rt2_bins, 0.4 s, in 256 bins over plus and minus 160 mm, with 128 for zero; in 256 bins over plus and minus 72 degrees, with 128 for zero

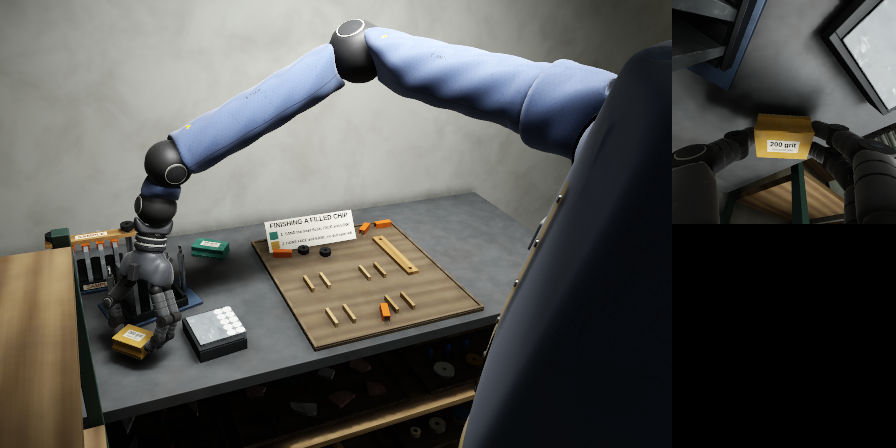R 857 -2 906, -6 37 -93, -99 -17 0, 63, tips 0 -44 176, 15 42 177, -15 41 178. Camera 96 611 1654, 41 -78 -46, -87 -49 5

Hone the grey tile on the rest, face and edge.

0 81 61 154 127 128 91 176 128 128 128 128 128 128 128 128 128
